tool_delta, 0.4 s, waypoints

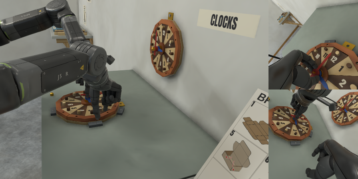R -83 331 595, 0 100 0, 31 0 95, 23, tips 15 20 125, 15 73 125, 7 43 74, -10 40 66, -21 39 60. L -175 383 838, -4 100 -5, 8 -5 -100, 16, tips 15 -29 125, 24 -60 126, 6 -61 126, -10 -42 60, -21 -40 55. Base. Camera 455, 2 39 92, 100 -5 0

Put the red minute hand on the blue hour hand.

R500500500500500500501t500500500i500500500m500501499r500500500l500500500 L500501501500500500502t500502500i500499500m500499500r500500499l500500499 B500500500
